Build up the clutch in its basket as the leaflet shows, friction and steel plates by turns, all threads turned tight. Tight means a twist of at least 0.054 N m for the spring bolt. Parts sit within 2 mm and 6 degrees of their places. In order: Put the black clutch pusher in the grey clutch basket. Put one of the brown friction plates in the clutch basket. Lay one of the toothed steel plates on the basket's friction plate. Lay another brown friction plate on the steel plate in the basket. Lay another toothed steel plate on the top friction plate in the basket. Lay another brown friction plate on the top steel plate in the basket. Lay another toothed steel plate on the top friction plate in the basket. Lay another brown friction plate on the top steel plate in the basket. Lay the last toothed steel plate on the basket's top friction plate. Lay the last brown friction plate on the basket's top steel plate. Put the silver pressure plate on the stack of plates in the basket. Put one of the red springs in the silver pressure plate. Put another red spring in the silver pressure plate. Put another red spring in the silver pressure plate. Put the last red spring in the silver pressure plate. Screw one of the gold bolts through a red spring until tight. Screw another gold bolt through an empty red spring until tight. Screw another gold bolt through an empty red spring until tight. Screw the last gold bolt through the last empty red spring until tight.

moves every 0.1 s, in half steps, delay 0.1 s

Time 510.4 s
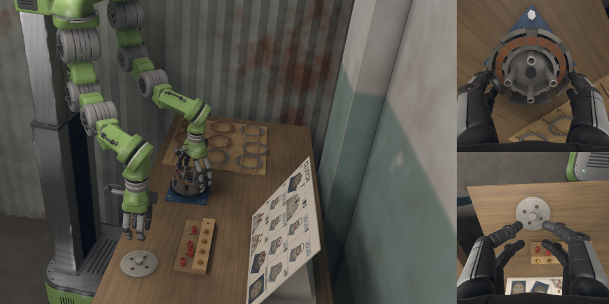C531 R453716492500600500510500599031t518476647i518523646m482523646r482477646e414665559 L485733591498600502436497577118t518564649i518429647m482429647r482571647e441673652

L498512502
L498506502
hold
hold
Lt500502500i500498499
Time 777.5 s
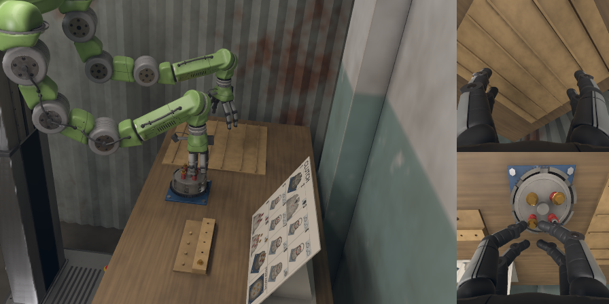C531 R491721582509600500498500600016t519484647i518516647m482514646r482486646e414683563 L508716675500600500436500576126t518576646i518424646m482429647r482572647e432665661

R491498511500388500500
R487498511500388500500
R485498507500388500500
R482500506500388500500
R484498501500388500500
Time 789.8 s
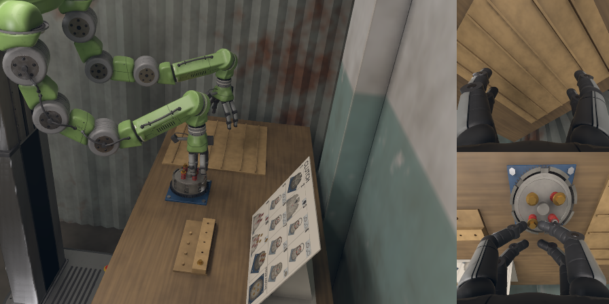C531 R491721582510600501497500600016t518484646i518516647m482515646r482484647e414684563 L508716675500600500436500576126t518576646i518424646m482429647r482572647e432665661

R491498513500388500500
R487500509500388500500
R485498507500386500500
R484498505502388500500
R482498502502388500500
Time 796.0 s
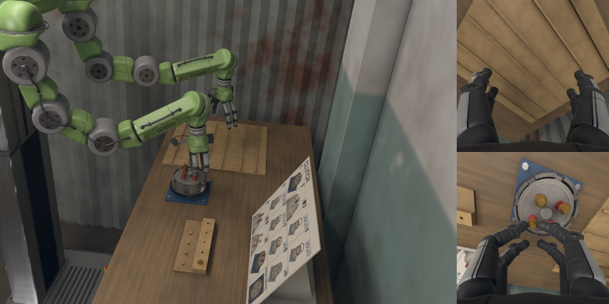C531 R491721583509600503466500594015t519485647i518516647m482515646r482485646e414684563 L508716675500600500436500576126t518576646i518424646m482429647r482572647e432665661

R487498509500388500500m500501501
R485498507500388500500
R484498505500388500500r500499500
R482500504502388500500
R482500500502388500500
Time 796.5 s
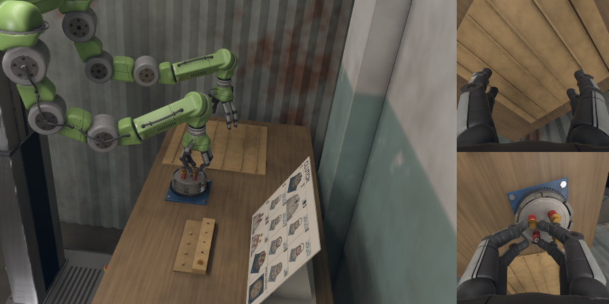C531 R487721586501600509402500519015t519485647i518516647m482516647r482485646e414680563 L508716675500600500436500576126t518576646i518424646m482429647r482572647e432665661

R484500495500390500500
R485500493500410500500
R490500495500436500500
R494500497500464500500
hold
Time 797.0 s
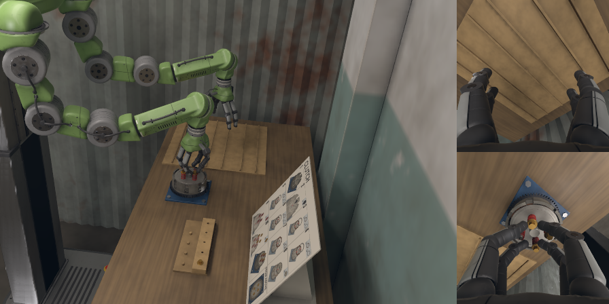C531 R484722585494600508418499443015t519485647i518516647m482516647r482484646e414675563 L508716675500600500436500576126t518576646i518424646m482429647r482572647e432665661

Re494466499
Re494466499
Re496474496
Re496474496
Re496474496
Rt500503500i500497500m500496500r500502501
Rt500505500i500495500m500494500r500504501
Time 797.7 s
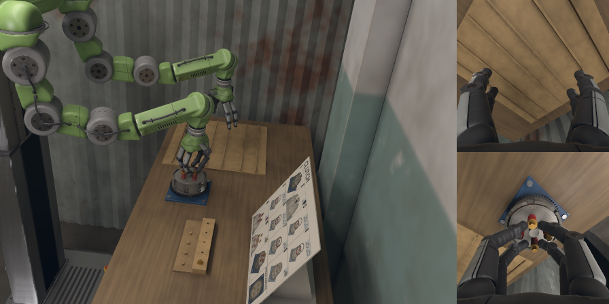C531 R484722585494600507420499441015t519485647i518515647m482516647r482484646e414674563 L508716675500600500436500576126t518576646i518424646m482429647r482572647e432665661

Rt500505500i500495500m500494500r500505500
Rt500499500i500499500m500494500r500506500
Rm500494499r500506499
Rm500494499r500506499
Rt500502499i500497499m500498499r500501499
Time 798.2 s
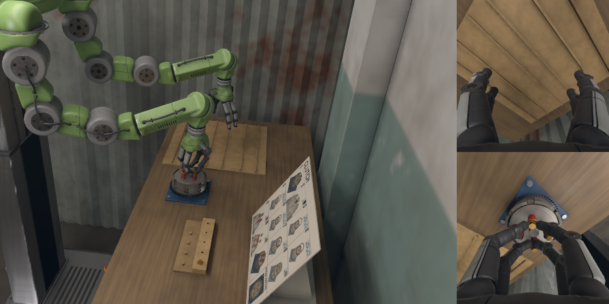C531 R484721585494600507419499441011t519486647i518513647m482507647r482492647e414674563 L508716675500600500436500576126t518576646i518424646m482429647r482572647e432665661

Rt500506498i500493497m500495497r500505497
R498500498500502500500t500508497i500490496m500492496r500508496
R500500500500518500500
R502500502502538500500i500491497m500492497r500508497
R506500501502568498500t500507497i500490496m500491496r500509496
R510500503500594498500i500488495m500490495r500510495
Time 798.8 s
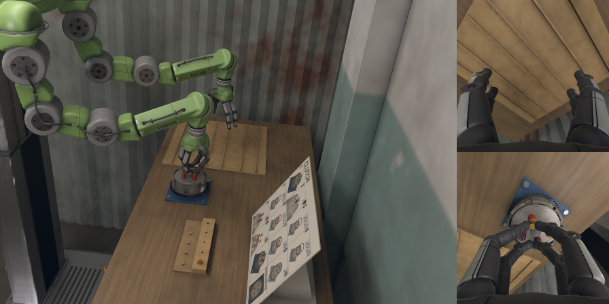C531 R485721585496600509409500458006t519488646i518510646m482505646r482493646e414675563 L508716675500600500436500576126t518576646i518424646m482429647r482572647e432665661

R512500501500606500500t500508497i500487495m500489495r500511495
R512500497500608500500
R512500495500608500500
R511500491500606500500
R509500489500606498500
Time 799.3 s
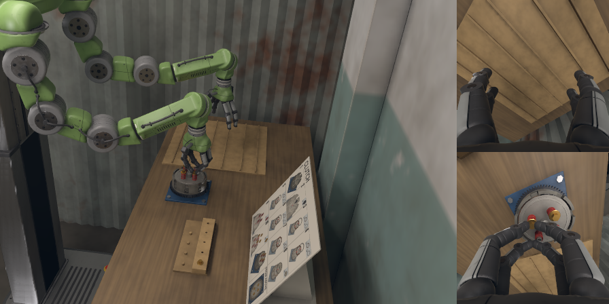C531 R489721585504600508414500551006t519488646i518510646m482505646r482493645e414680563 L508716675500600500436500576126t518576646i518424646m482429647r482572647e432665661

R507500487500608498500
R505500486500608498500
R503500484500606500500
R498500482500606500500
R496500482500608500500
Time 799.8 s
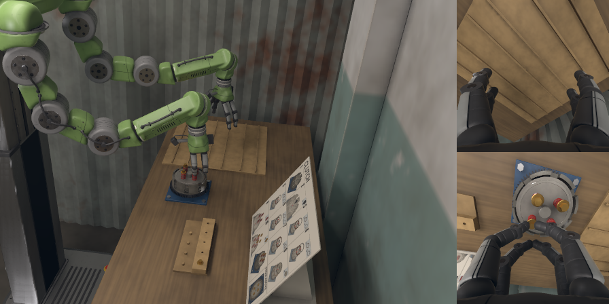C531 R491721582509600501495500600006t519488646i518510646m482505646r482493645e414684563 L508716675500600500436500576126t518576646i518424646m482429647r482572647e432665661

R492500483500608500500
R489500485498606500500
R487500487498606500500
R485500489500606500500
R483500491500606500500
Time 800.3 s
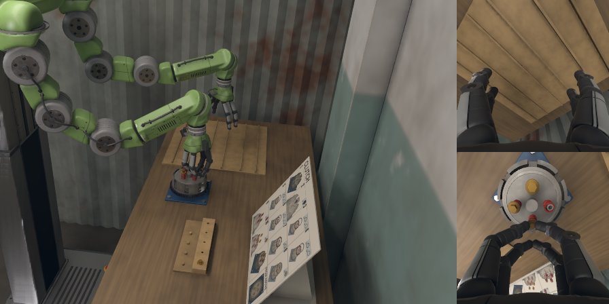C531 R489721578506600492581500558006t519489646i518510646m482505646r482493645e415685564 L508716675500600500436500576126t518576646i518424646m482429647r482572647e432665661

R483500493500602500500
R484500495500586500500
R488500497500562502500
R492500499500532502500
hold
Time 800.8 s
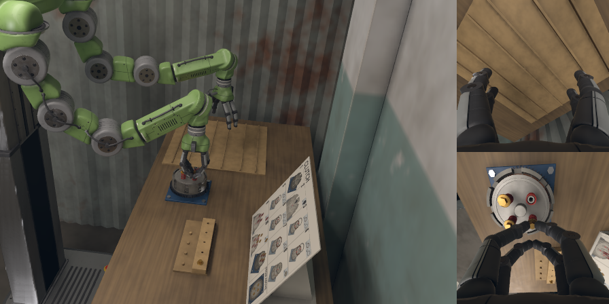C531 R486721577499600491599500486006t519489646i518510646m482505646r482493645e416685564 L508716675500600500436500576126t518576646i518424646m482429647r482572647e432665661

R496500498500500500500
hold
hold
R498500498500488502500t500506498i500490496m500492496r500509497
R500500498500476502500t500502499i500496499m500497499r500503499
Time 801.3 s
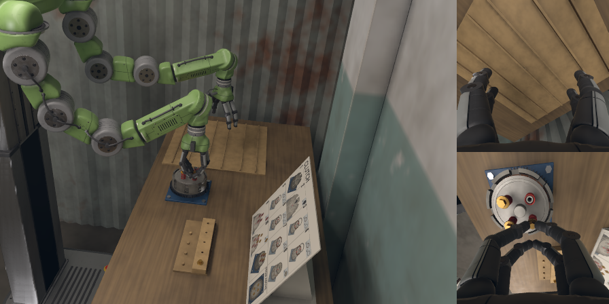C531 R486721577499600491599500485006t519489646i518510646m482505646r482493645e416685564 L508716675500600500436500576126t518576646i518424646m482429647r482572647e432665661

R502498498500452500500t500499500i500501500m500501500r500499500
R506498499500426500500t500499500m500501500
R510498503500404500500t500498500i500502500m500502500r500498500
R510498505500390500500t500497500i500502500m500502500r500498500
R509498507500384500500t500497500i500503500m500503500r500497500
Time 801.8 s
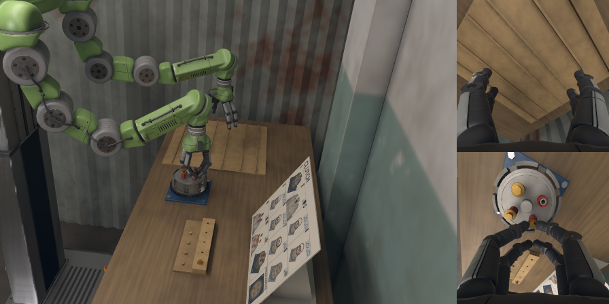C531 R489721578504600492590500544011t519487646i518513647m482507646r482491646e416685564 L508716675500600500436500576126t518576646i518424646m482429647r482572647e432665661

R509498509500382500500
R507498511500384498500t500501500m500502500r500498500
R503498514500384498500t500501500m500505500r500497500
R499498514500384500500m500506500r500496500
R495496514500384500500t500499500r500497501
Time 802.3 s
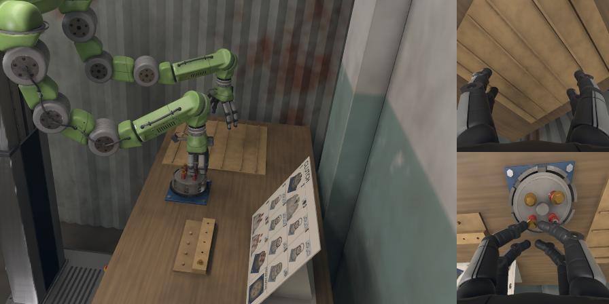C531 R491721582510600499502500600014t519486646i518516647m482511646r482488646e414684564 L508716675500600500436500576126t518576646i518424646m482429647r482572647e432665661

R491498513502386500500r500498501
R489498511502384500500
R487500509500384500500r500499500
R487500507500388500500
R486500503500408500500
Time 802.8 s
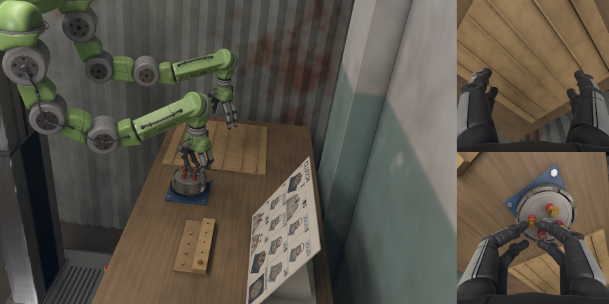C531 R489721585505600508414500550015t519485646i518516647m482515646r482485647e414682563 L508716675500600500436500576126t518576646i518424646m482429647r482572647e432665661

R488500501500434500500
R492498499500464500500
R496498498
Re494470497
Re494472497
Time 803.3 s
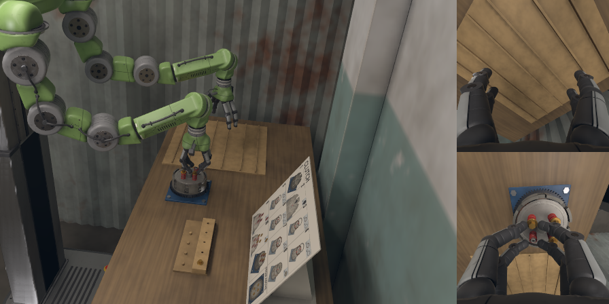C531 R487722586501600509401500511015t519485646i518516647m482515646r482484647e414679563 L508716675500600500436500576126t518576646i518424646m482429647r482572647e432665661

R498500498502500498500
Re498478498
R496498498500500500500
Re502478502
Re500482500 Le504500500
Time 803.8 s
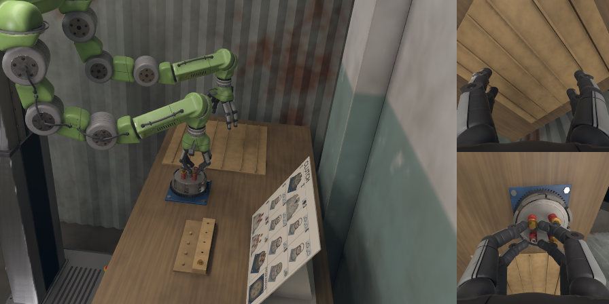C531 R487722586501600510401500511015t519485646i518516647m482515646r482484647e413678562 L508716675500600500436500576126t518576646i518424646m482429647r482572647e432665661

hold
hold
R498500498t500502500i500497500m500498501r500503500
Rt500505500i500495500m500496501r500505500
Ri500495500
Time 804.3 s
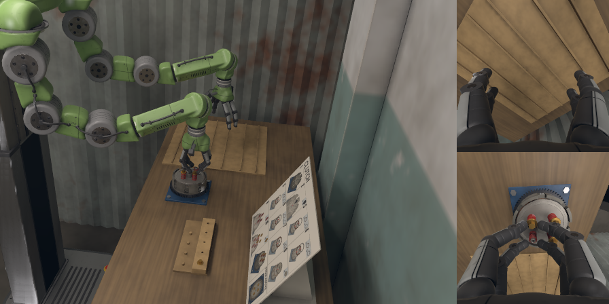C531 R487722586501600510401500511013t519485646i518515647m482515647r482485647e413676562 L508716675500600500436500576126t518576646i518424646m482429647r482572647e432665661

Rt500499500i500494500m500494500r500505500
Ri500499500m500494500r500505500
Rm500494500r500505500
Ri500500499m500495499r500505500
Rt500507498i500489496m500491496r500508496
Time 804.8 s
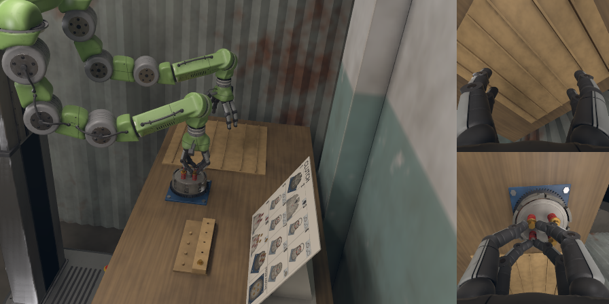C531 R487722586501600509401500511011t519485647i518512647m482507647r482492647e413676562 L507716675500600500436500576126t518576646i518424646m482429647r482572647e432665661

R500500498500502500500
R500498498500518500500i500489496m500492496
R504500498500538500500t500506498i500489496m500491496r500508496
R508500495500566500500t500507497i500488495m500490495r500510496
R509500491500592498500t500508496i500486494m500489494r500511495
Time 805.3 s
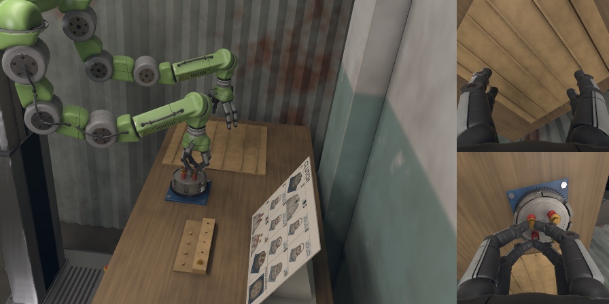C531 R488721586502600509405499531006t519488646i518509647m482505646r482494646e413676563 L508716675500600500436500576126t518576646i518424646m482429647r482572647e432665661

R509500489500602498500t500509496i500485493m500488493r500512494
R509500485500604500500t500510496i500484493m500486494r500514494
R505500484500606500500t500511496i500482492m500485493r500515493
R502500482500606498500t500512495i500481491m500484492r500516492
R498500482500606498500i500480490m500483491r500517491
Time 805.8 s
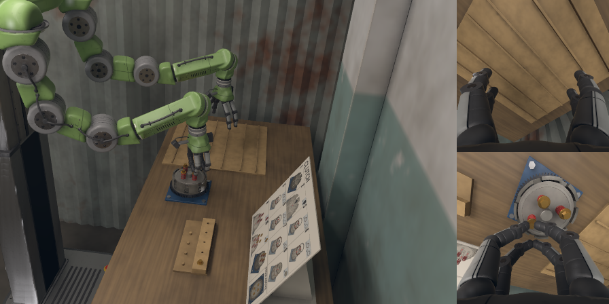C531 R491721583509600503469500595005t519488646i518509647m482505646r482494646e413680563 L508716675500600500435500576126t518576646i518424646m482429647r482572647e432665661

R496500482500606500500t500513494i500478489m500481490r500518490
R492500483498606500500t500514493i500477488m500480489r500520489
R489500485498606500500t500515493i500476487m500479488r500521489
R487502487500604500500i500474486m500478487r500522488
R485502487500600502500t500516492i500473485m500477486r500523487
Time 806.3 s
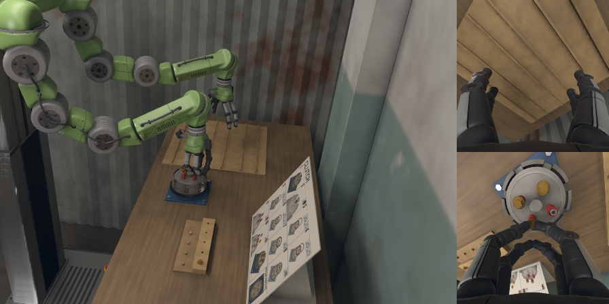C531 R490721579508599494562500578005t518489646i518510647m482505646r482495646e414682564 L508716675500600500436500576126t518576646i518424646m482429647r482572647e432665661

R487500491500576502500t500517491i500472484m500476485r500524486
R492500495498548500500
R492500497498530500500t501519490i500470483m500474484r500526484
R494500497500520502500i500469482m500473483r500527483
R496500496500510502500
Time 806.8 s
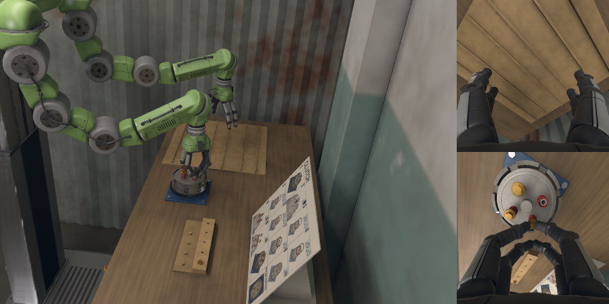C531 R488721578504600491594499535004t518489646i518509647m482505645r482495645e414683564 L508716675500600500436500576126t518576646i518424646m482429647r482572647e432665661

R496500496
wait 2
Rt500510496i500483493m500485493r500515493
Rt499500500i500499500m500499500r500501500
Rt500499500i500501500m500501500r500499500
Rt500498500i500502500m500501500r500499500
Rt501498499m500501499r500499499
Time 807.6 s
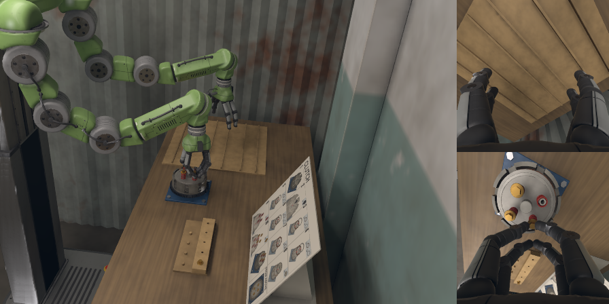C531 R488721578503600491595500533009t518487646i518512647m482507646r482493646e415683564 L508716675500600500436500576126t518576646i518424646m482429647r482572647e432665661

Rt500497499i500502499m500502499r500498499
Rt500495500i500507500m500510500r500491500
Ri500508500r500491501
Rt500498501i500507500m500508501r500492501
Ri500502500
Ri500499500m500502500
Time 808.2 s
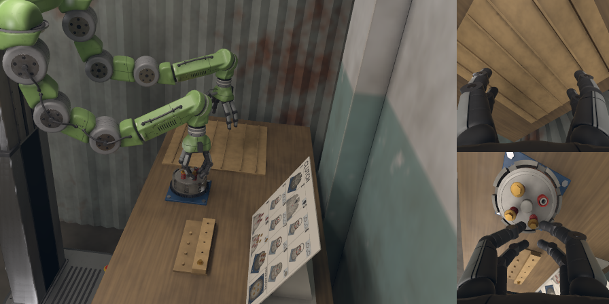C531 R488722577503600491594500533021t518482646i518519646m482516646r482484646e415683564 L508716675500600500436500576126t518576646i518424646m482429647r482572647e432665661

hold
Rm500501500
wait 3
R499480490500498500500
R502464476500492500500
R505474445502480500500
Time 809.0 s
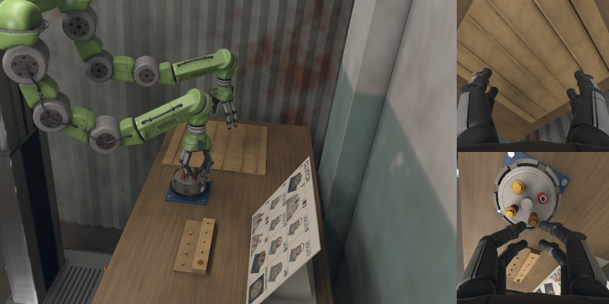C531 R489719576503600491594500534020t518482647i518518646m482518646r482482646e415682564 L508716675500600500436500576126t518576646i518424646m482429647r482572647e432665661

R509496415504468502500
R515510394504462502500
R516516388502460502500
R516516388502458502500
R516516388502458502500
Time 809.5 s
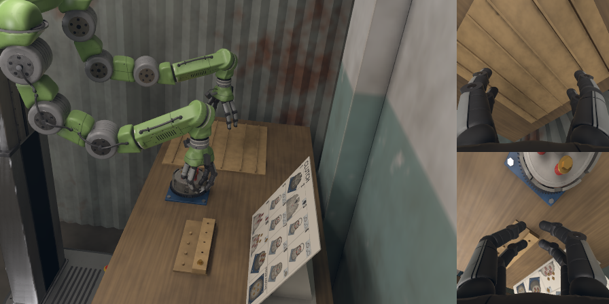C531 R493720552504600495579500562020t518482647i518518646m482518646r482482646e416681554 L508716675500600500436500576126t518576646i518424646m482429647r482572647e432665661

R514516388502458502500
R514516388500458502500
R514516388500456500500
R514516388502456500500
R512516389500456502500
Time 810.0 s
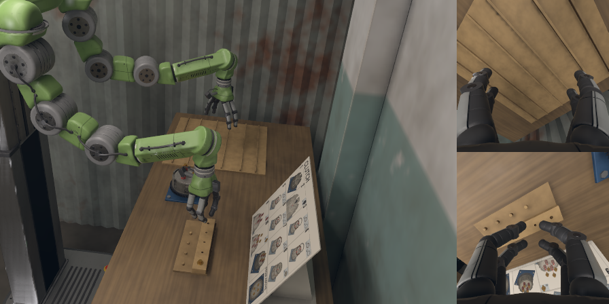C531 R497725522503600499548500588020t518482647i518518646m482518646r482482646e421678541 L508716675500600500436500576126t518576646i518424646m482429647r482572647e432665661

R513516391500458502500
R511514399500462502500
R510512411500466502500
R508512433498474500500
R504514455498482498500
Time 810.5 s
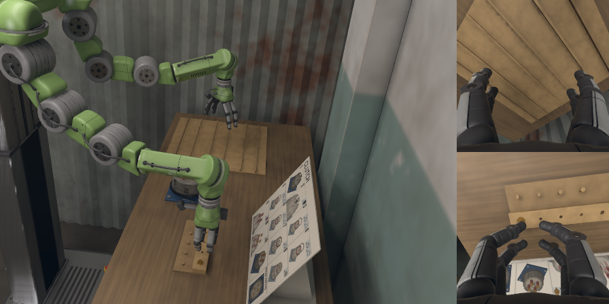C531 R501729495500600501515499599020t518482647i518518646m482518646r482482646e429668526 L508716674500600500436500576126t518576646i518424646m482429647r482572647e432665661

R500512478498490498500
R497510494
R498506502
R498504502
R498500502500500500500
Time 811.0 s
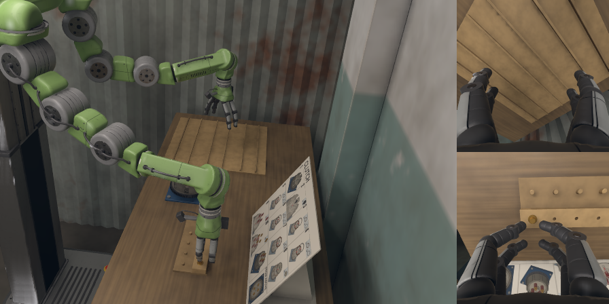C531 R502733491500600500508500600020t518482647i518518646m482518646r482482646e431665523 L508716674500600500436500576126t518576646i518424646m482429647r482572647e432665661

hold
hold
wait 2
R496496502
hold
hold
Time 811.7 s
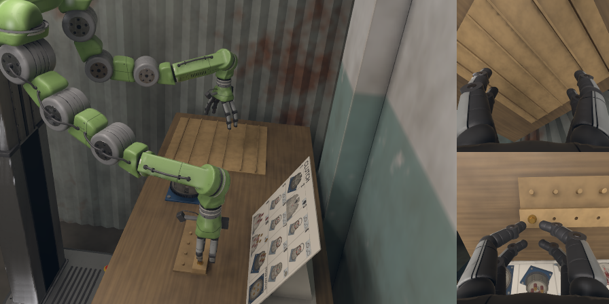C531 R502733491500600500508500600020t518482647i518518646m482518646r482482646e431665523 L508716674500600500436500576126t518576646i518424646m482429647r482572647e432665661

hold
R496512500
R496526500
R498528500
R498520500
R496510500
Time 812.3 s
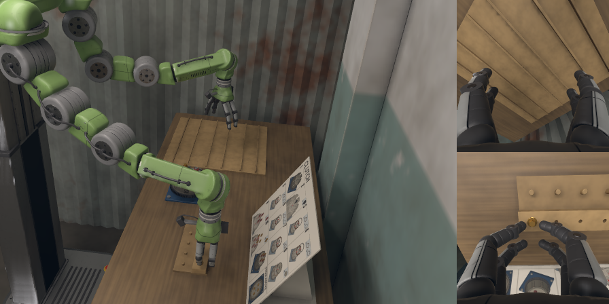C531 R502737491500600500508500600020t518482647i518518646m482518646r482482646e432665523 L508716674500600500436500576126t518576646i518424646m482429647r482572647e432665661

R496504500
hold
R496500502
hold
Rt501499500
Rt500503500i500498500m500498500r500502500
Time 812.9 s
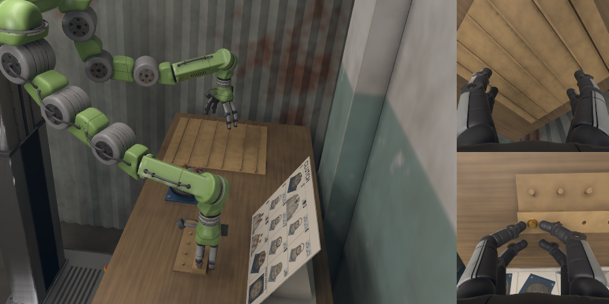C531 R502739491500600500508500600020t518482647i518518646m482518646r482482646e432665523 L508716675500600500436500576126t518576646i518424646m482429647r482572647e432665661

Rt500505500i500496500m500496500r500505500
Ri500496500
Rt500505500i500496500m500495500r500505500
Rt500505500i500496500m500496500r500505500
Rt500505500i500496500m500495500r500505500
Rt500505500i500495500m500495500r500505500
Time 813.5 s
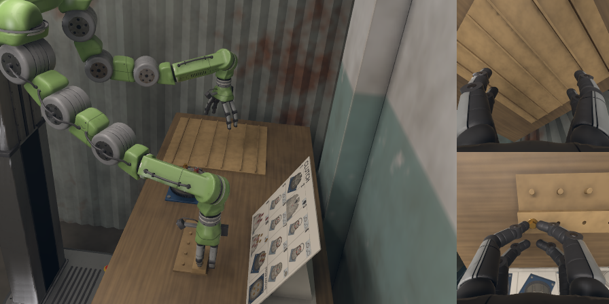C531 R502739491500600500508500600009t518488647i518513646m482512646r482488647e432665523 L508716674500600500436500576126t518576646i518424646m482429647r482572647e432665661

Rt500500499i500501500m500495500r500505500
Rt500500499i500500499m500495500r500505500
Rt500504499i500496499m500498499r500502499
Rt500508497i500491497m500493496r500507496
Rt500512496i500485495m500488494r500512494
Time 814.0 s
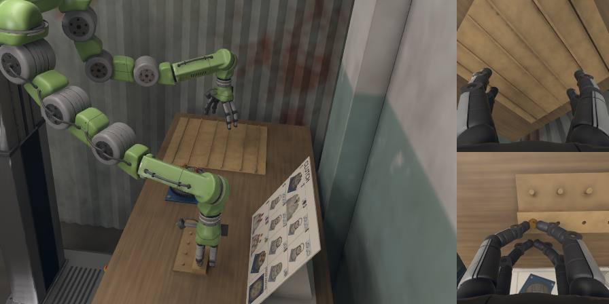C531 R502739491500600500508500600008t518489647i518513646m482507647r482493647e432665523 L508716674500600500436500576126t518576646i518424646m482429647r482572647e432665661

Rt500512495i500483493m500487493r500513493
R496496502i500484493
R496492500
R498486500
R498480500
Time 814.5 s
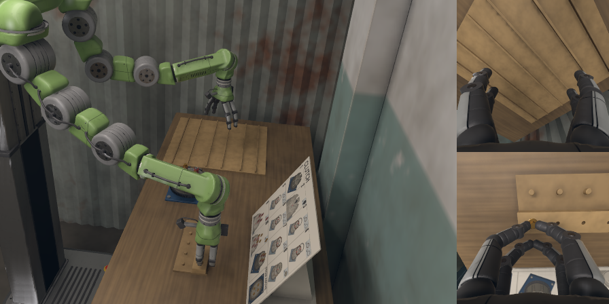C531 R502739491500600500508500600005t518490647i518511647m482506645r482495645e432665523 L508716674500600500436500576126t518576646i518424646m482429647r482572647e432665661

R496474502
R494468504500498500500
R496458522500488500500
R494454545500474500500
R491458577500456500500
